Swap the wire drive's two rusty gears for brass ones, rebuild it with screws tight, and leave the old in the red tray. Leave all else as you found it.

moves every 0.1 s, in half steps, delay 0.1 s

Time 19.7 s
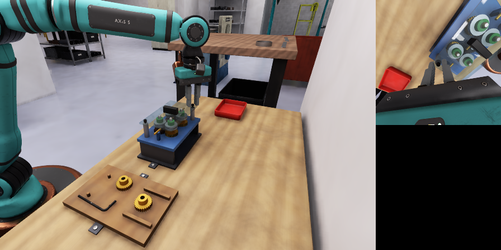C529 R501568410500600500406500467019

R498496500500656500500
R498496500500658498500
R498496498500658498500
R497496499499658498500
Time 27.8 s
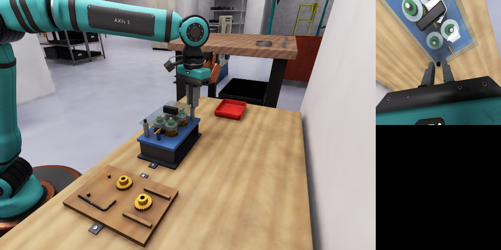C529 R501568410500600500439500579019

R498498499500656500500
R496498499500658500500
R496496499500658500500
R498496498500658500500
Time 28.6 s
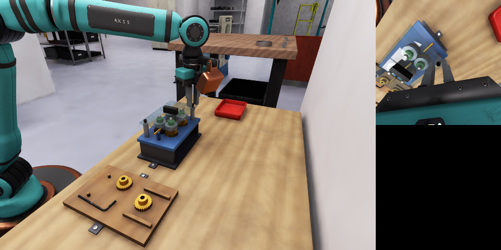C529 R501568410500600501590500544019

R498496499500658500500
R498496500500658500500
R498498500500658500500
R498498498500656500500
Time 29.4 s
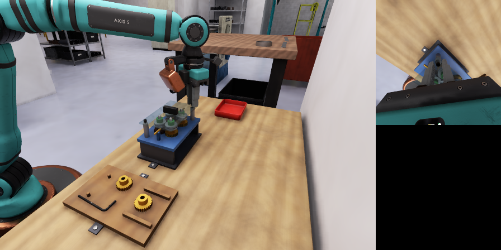C529 R501568410500600500540500408019

hold
R498498499500510500481
hold
R496498499
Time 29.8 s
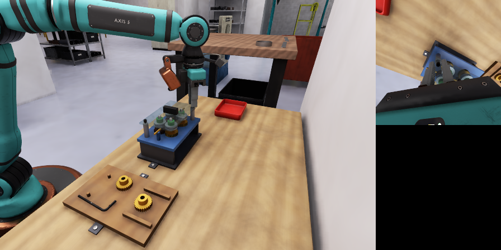C529 R501568410500600500528500404009

hold
R496496499500492500500
R496496499500454500500
R496496499500408500500
R496496499500370500500
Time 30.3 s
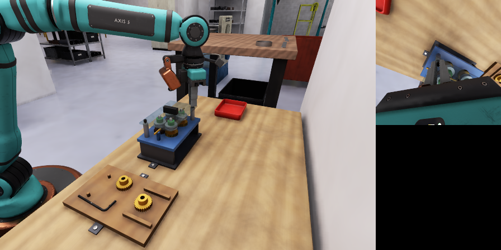C529 R501568410500600500533500406008

R496496498500352500500
R497496498500346500500
R497496497500344500500
R498496497500342500500
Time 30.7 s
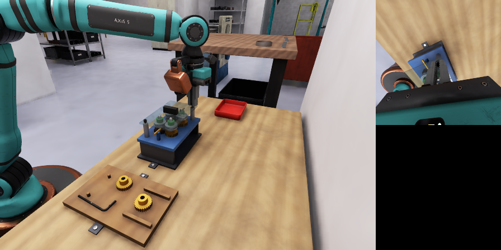C529 R501568410500600500591500459008

R497496497500342500500
R498496498500342500500
R498496498500342500500
R499496497500342500500
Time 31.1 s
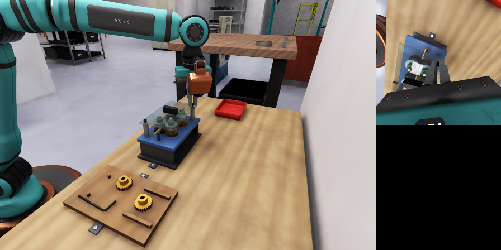C529 R501568410500600500592500540008

R499496497500342500500
R499496499500342497500
R499496498500342497500
R499496498501342497500
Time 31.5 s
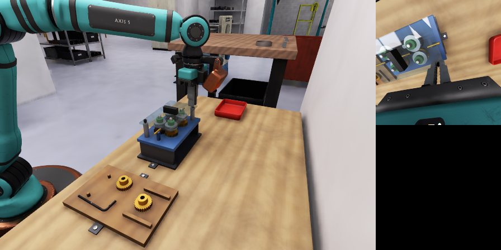C529 R501568410499600500542500591008

R500496498500342500500
R498496498500342500500
R498496498500342500500
R498496499503342499500
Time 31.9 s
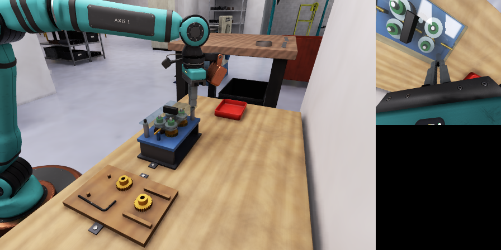C529 R501568410500600500461500592008

R498496499503342500500
R499496499500342500500
R499496498500342500500
R497496499500344500500
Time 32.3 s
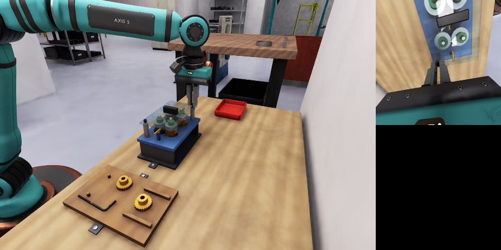C529 R501568410500600500405500532008

R498496500500344500500
R498496500500344500500
R498496499500342500500
R498496499500342500500
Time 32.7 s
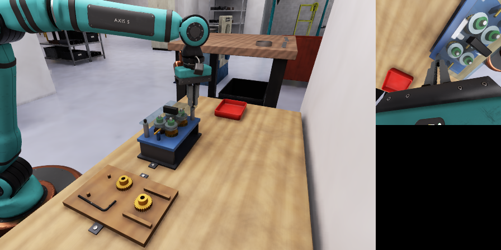C529 R501568410500600500418500443008

R498496499500350500500
R497496500500390500500
R497496499500434500500
hold
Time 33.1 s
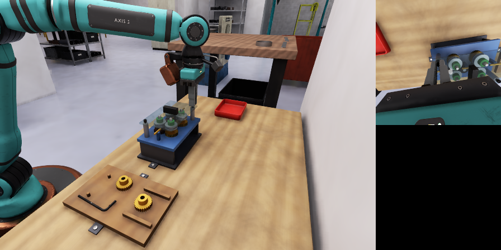C529 R501568410500600500477500403008

hold
R498498498500498500500
hold
R498498498500500500510
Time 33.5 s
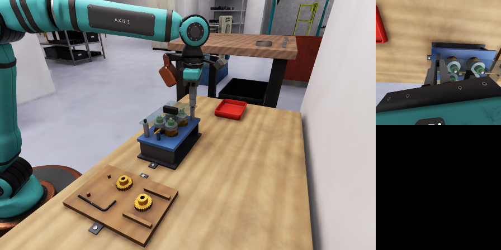C529 R501568410500600500485500401008

hold
hold
hold
R496496499500508500500
R496496499500546500500
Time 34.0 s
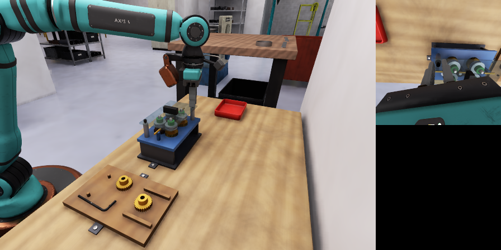C529 R501568410500600500485500401018

R496496499500592500500
R498496500500630500500
R498496501500648500500
R497496499500654500500
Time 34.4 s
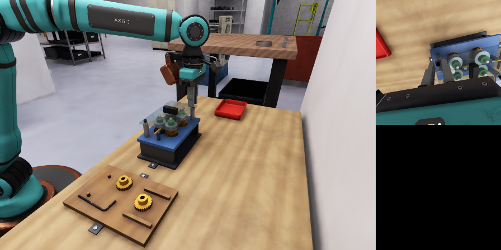C529 R501568410500600500451500413018

R499498498500656500500
R497498498500656500500
R498498499501656498500
R498496500500656498500
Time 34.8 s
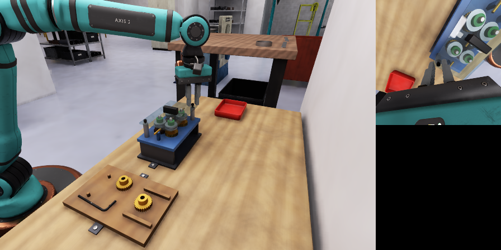C529 R501568410499600500403499477018

R498496500500658498500
R498496498500658500500
R497498499500658500500
R496498498500656500500
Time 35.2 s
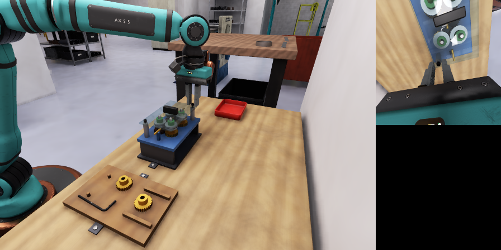C529 R501568410500600500424500565018

R496496499500656500500
R497496498500656500500
R498496499500658500500
R498498500500658500500
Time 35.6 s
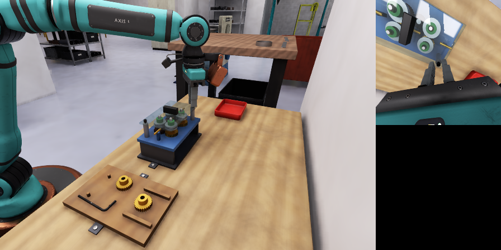C529 R501568410500600500496500600018

R498498500498658500500
R498496499498656501500
R497496499499656498500
R499496498499656498500
